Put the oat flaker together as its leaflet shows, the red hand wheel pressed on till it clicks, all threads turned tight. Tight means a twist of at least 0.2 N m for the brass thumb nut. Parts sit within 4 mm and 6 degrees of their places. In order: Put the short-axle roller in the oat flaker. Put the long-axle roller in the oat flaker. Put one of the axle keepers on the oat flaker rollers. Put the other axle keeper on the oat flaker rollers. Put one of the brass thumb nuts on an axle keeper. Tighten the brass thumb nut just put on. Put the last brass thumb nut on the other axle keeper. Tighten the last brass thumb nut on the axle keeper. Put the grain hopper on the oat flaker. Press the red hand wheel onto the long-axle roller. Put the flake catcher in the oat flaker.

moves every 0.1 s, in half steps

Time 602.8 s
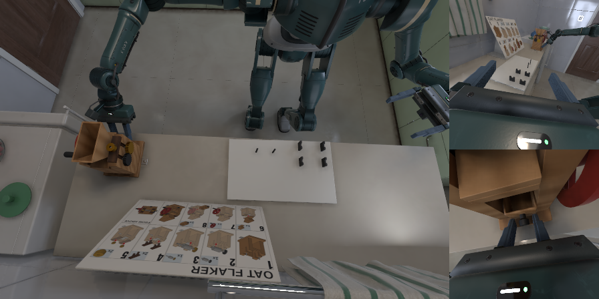C573 R404676311494580440400498506034e440616409 L620639314404508471472509596110e675679390

R501478528
R502464544
R505452555
R504444559
R503444555
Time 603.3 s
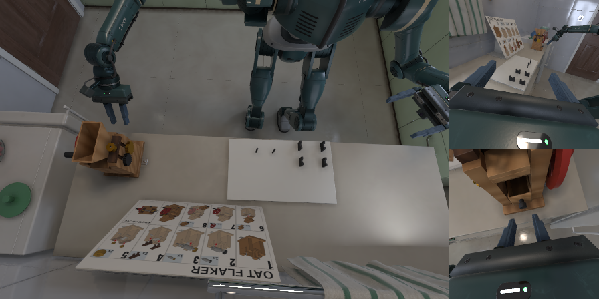C573 R404665325494580440400498507034e441611422 L620639314404507472472509596110e675679390

R502456540
R504472526
R501488512
R500496504
hold
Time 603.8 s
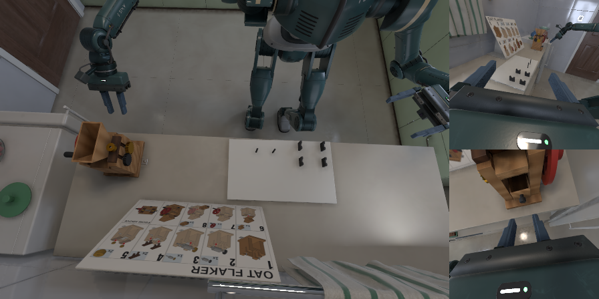C573 R405659330495580440400498506034e443609429 L620639314404508471472509596110e675679390

hold
hold
hold
hold
hold
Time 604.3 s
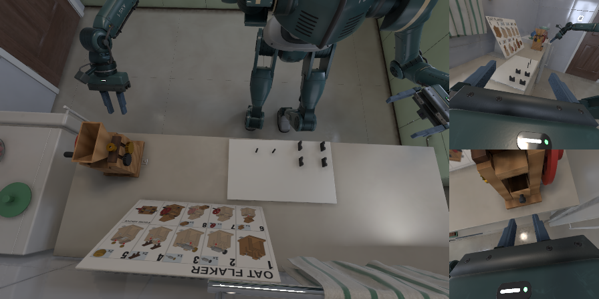C573 R405659330495580440400498506034e443609429 L620639314404508471472509596110e675679390

done
